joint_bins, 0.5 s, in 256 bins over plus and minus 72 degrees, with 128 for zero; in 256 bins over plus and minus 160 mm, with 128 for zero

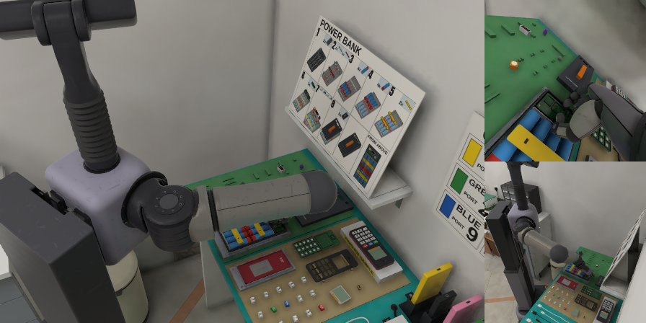R joints 95 42 39 112 28 54 -42, 464 -147 21, 3 20 -98, 88 -47 -7, 9, tips 15 24 90, 15 53 92, 6 38 52, -8 36 47. Torso joints 842. Base. Camera -285 -596 1052, 59 45 -67, 61 -79 0

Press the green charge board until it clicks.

135 125 119 129 118 117 110 25 128 129 128 128 128 128 128 127 134 128 127 132 128 128 128 128
